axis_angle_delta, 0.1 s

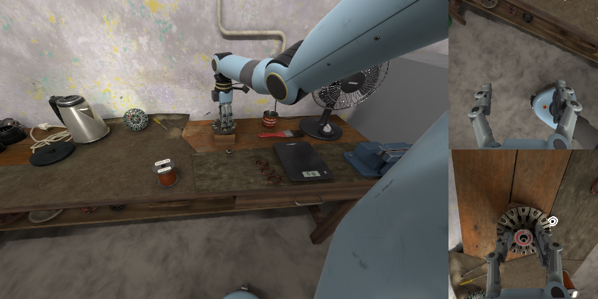R 524 -538 104, -1 0 -100, -87 50 1, 46. L 489 247 161, 34 -18 -92, -41 -91 3, 104. Camera 126 -65 472, 49 -58 -65, -77 -64 0

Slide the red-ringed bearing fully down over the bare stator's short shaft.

right position: 0.0 0.0 0.0; rotation: -0.91 -0.39 -0.12 0.1; gripper: 4.8
left position: 0.0 0.0 0.0
